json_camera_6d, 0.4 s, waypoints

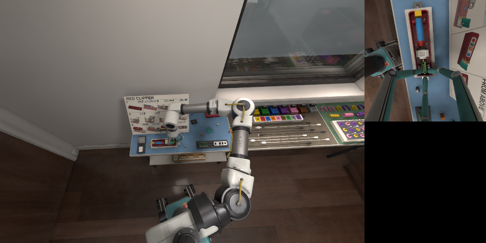R -55 137 1038, 1 49 87, 54 -74 41, 17, tips 0 -14 199, 12 7 200, -15 8 199. Base. Head -22 60. Camera 1010, 0 -49 -87
{"arm": {"position": [-0.055, 0.137, 1.038], "rotation": [-0.844, -0.463, 0.271, 0.536, -0.737, 0.411], "gripper": 0.017, "thumb": [0.000, -0.014, 0.199], "index": [0.012, 0.007, 0.200], "middle": [-0.015, 0.008, 0.199]}, "base": [0.000, 0.000, 0.000], "head": [-0.392, 1.049]}

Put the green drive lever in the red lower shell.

{"arm": {"position": [-0.056, 0.126, 1.018], "rotation": [-0.844, -0.463, 0.271, 0.536, -0.737, 0.411], "gripper": 0.019, "thumb": [0.000, -0.016, 0.199], "index": [0.014, 0.008, 0.199], "middle": [-0.014, 0.008, 0.199]}, "base": [0.000, 0.000, 0.000], "head": [-0.392, 1.049]}
